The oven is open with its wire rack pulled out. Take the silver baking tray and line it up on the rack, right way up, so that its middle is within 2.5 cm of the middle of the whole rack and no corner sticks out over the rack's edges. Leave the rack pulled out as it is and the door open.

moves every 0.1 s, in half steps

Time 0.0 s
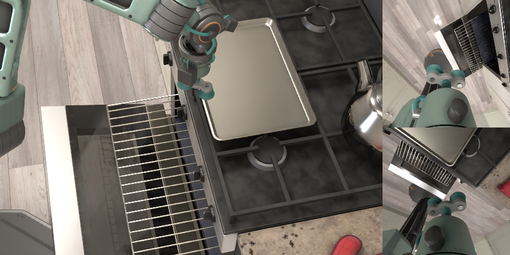C555 R510738442500600500587501451040e439654443 L416737531499600500587500451040e345662511

hold
R502510517500506500500
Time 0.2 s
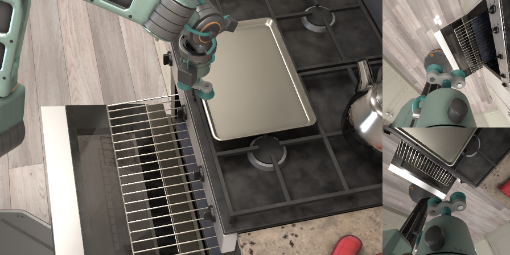C555 R510738443500600500587501451040e439654443 L416737531499600500587500451040e345662511

R504526542500514500500
R510542567500520500500
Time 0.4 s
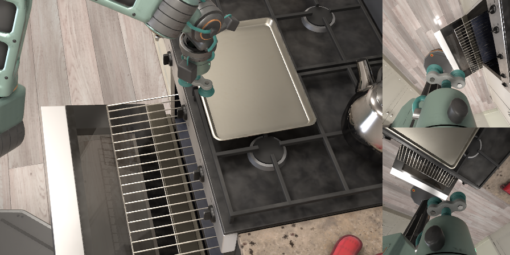C555 R511742448500600500584501446040e440655445 L416737531499600500587500451040e345662511

R513552585500522500500
R514558594500524500500
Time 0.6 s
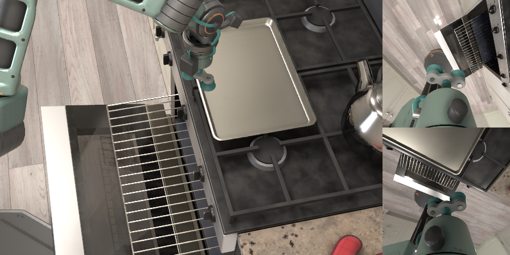C555 R512747457499600500579501439040e443657448 L416737531499600500587500451040e345662511

R512560595501524498500
R511560597501522498500
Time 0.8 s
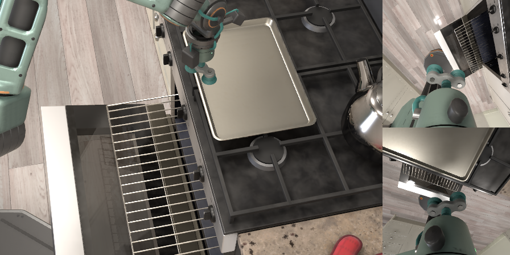C555 R513752465499600500575500434040e447660451 L416737531499600500587500451040e345662511

R511558597501522498500
R513558598501522498500
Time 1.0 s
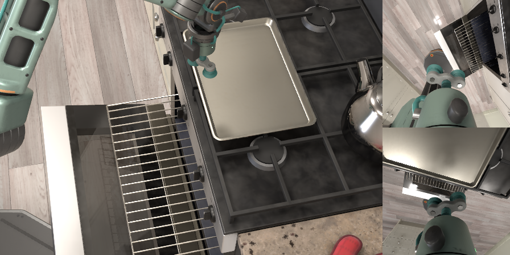C555 R515760477500600500568500427040e450665455 L416737531499600500587500451040e345662511

R513560598501524498500
R514560597503524500500
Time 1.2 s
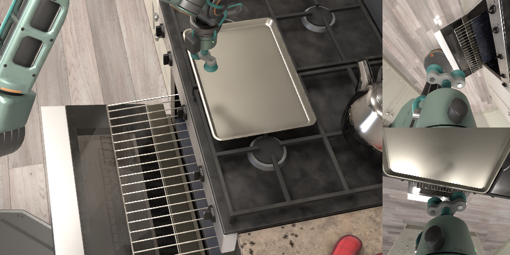C555 R516766487500600500561500421040e454670459 L416737531499600500587500451040e345662511

R514560594503524500500
R513562585500522500500
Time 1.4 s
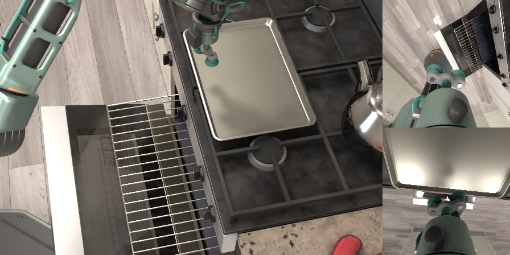C555 R517772497499600500555500416040e459675463 L416737531499600500587500451040e345662511

R510560573500522500500
R508556553501522498500
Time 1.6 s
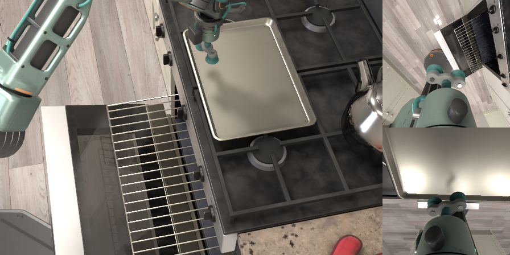C555 R518778504499600499548500412040e462682467 L416737531499600500587500451040e345662511

R505550532501522498500
R502536517501518498500
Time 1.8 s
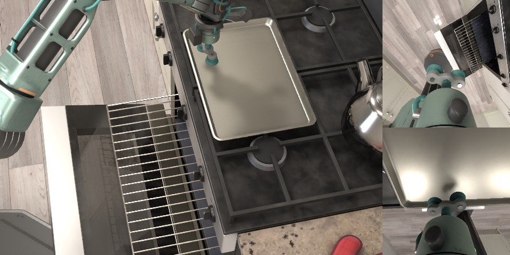C555 R519784507499600499541500409040e465686469 L416737531499600500587500451040e345662511

hold
hold
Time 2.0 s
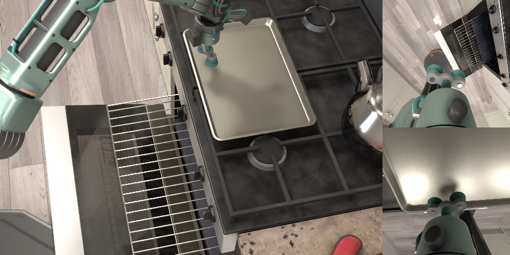C555 R519784508500600500539500408040e465688469 L416737531499600500587500451040e345662511

hold
R498504499500500500460
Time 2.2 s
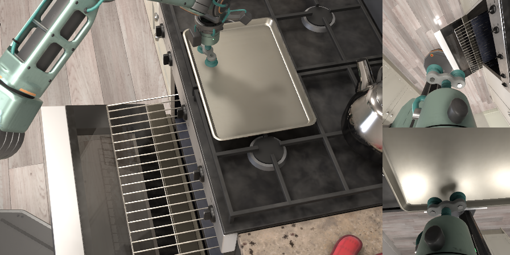C555 R519784508500600500539500408040e465688469 L416737531499600500587500451040e345662511

R501524498
R503542497
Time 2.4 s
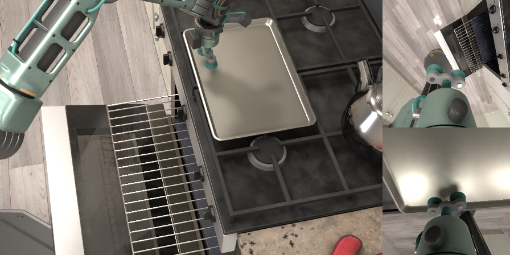C555 R519786507500600500539500408040e466689470 L416737531499600500587500451040e345662511

R503542497
R500530497
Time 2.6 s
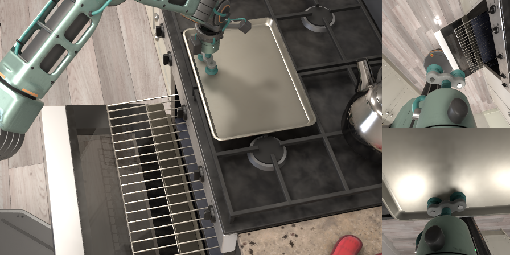C555 R519792507500600500539500408040e467691471 L416737531499600500587500451040e345662511

R498516499
R497508500
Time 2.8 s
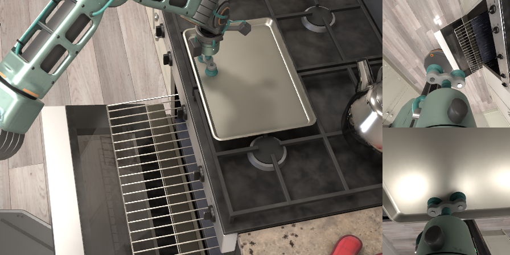C555 R519793507500600500539500408000e467692471 L416737531499600500587500451040e345662511

hold
R500508500
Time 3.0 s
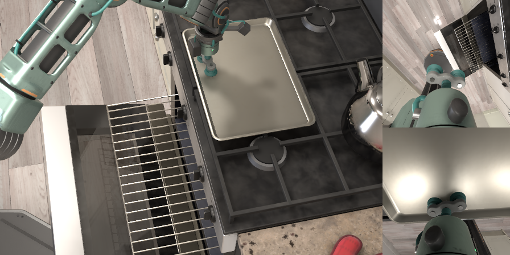C555 R519793507500600500539500408000e468693471 L416737531500600500587500451040e345662511

hold
hold
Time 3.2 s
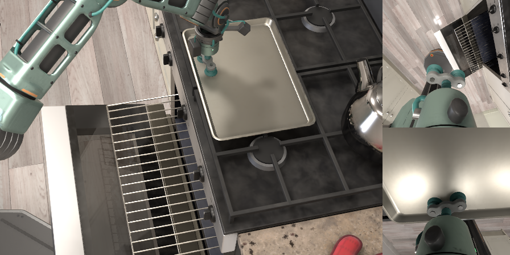C555 R519793507500600500539500408000e468693471 L416737531500600500587500451040e345662511

R500496500500502497500
R500486500
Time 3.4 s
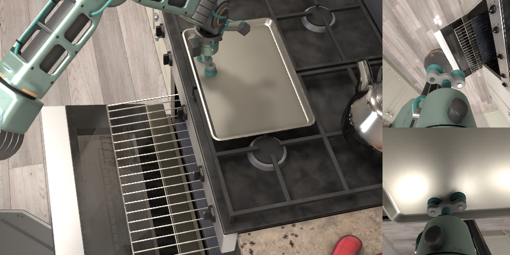C555 R519793507500600500538500407000e467692471 L416737531499600500587500451040e345662511

R496468499498500496500
R487454497
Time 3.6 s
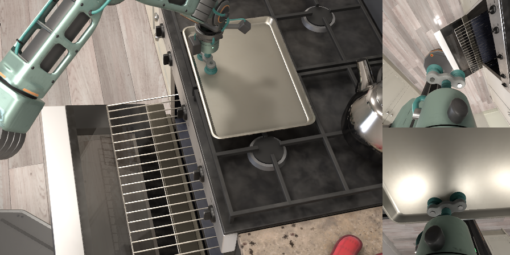C555 R519790507500600500538500408000e467691470 L417737531499600500587501451040e345662511

R471454494
R465460492498500496500
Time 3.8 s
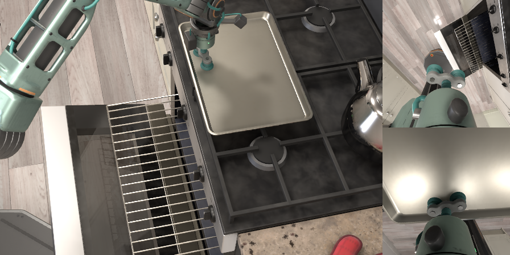C555 R515785506500600500538500408000e464687470 L416737531499600500587500451040e345662511

R475476495e467478509
Re481494510
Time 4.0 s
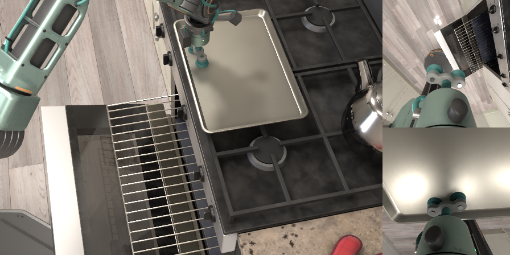C555 R513784506501600500538500408000e461684470 L416737531499600500587500451040e345662511

hold
R503496500498500496500
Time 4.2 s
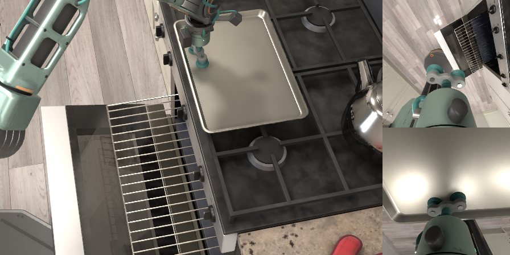C555 R513784506500600500538499408000e460684470 L417737531499600500587500451040e345662511

R496494499498500493500
R471494494
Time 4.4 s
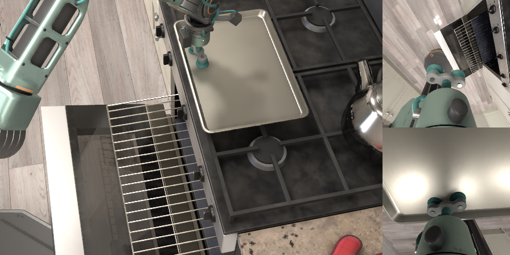C555 R513784506501600499538499408000e460684470 L417737531499600500587501451040e345662511

R443496487
R417496481499500494500
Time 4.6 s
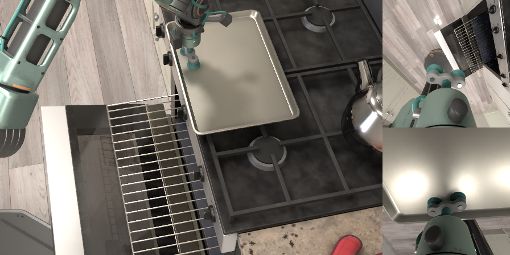C555 R506784504502600500538499407000e456681471 L416737531499600500587500451040e345662511

R401494476
R391494472
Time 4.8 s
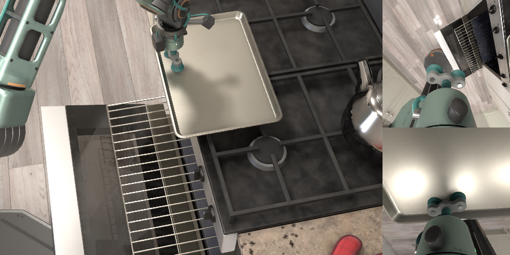C555 R495784502503600500538499407000e449676471 L416737531499600500587501451040e345662511

R385496473497498497500
R387496474498498496500
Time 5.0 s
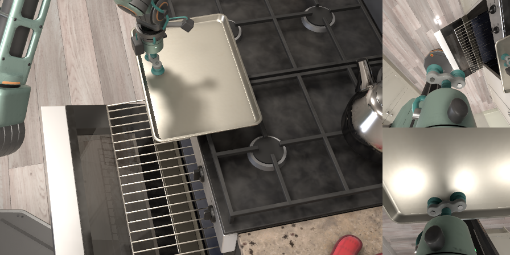C555 R483784499504600500538499408000e441672471 L416737531499600500587501451040e345662511

R387498474e429466489
R387502474e447468480
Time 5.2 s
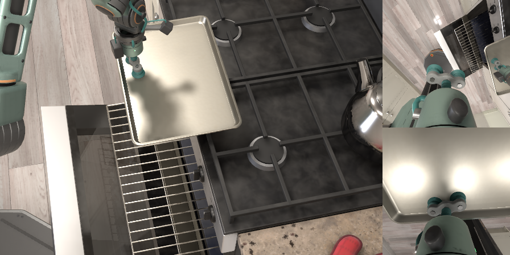C555 R471784496505600500538499407000e433669470 L416737531499600500587500451040e345662511

R387510474497498497500e462474477
R392526474e477486487
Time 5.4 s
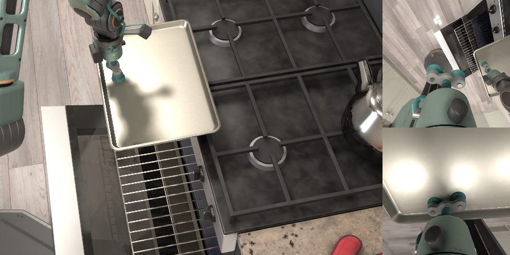C555 R460786493505600500538498408000e429665467 L416737531499600500587500451040e345662511

R398542476498498496500e489502504
R408562479e505522525
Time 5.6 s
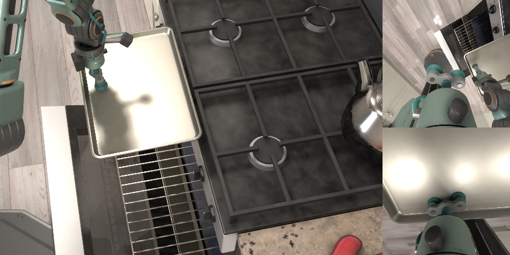C555 R449791491506600500538498408000e429665467 L416737531499600500587500451040e345662511

R421578482e521546543
R442592486e530568561
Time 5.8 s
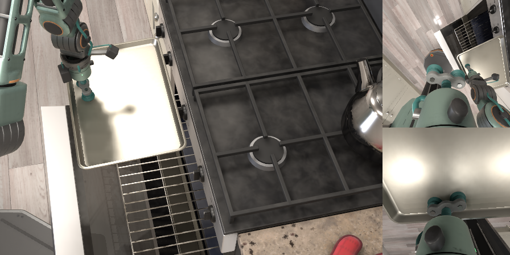C555 R442800489506600500539498408000e432670471 L416737531499600500587500451040e345662511

R460602488e517586574
R475608493e523602573
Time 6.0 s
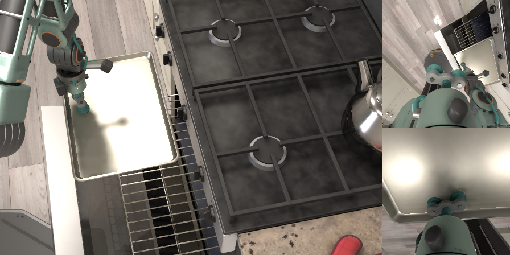C555 R438812488505600500539498408000e435679479 L416737531499600500587500451040e345662511

R488610495e533610563
R500610497e530614555
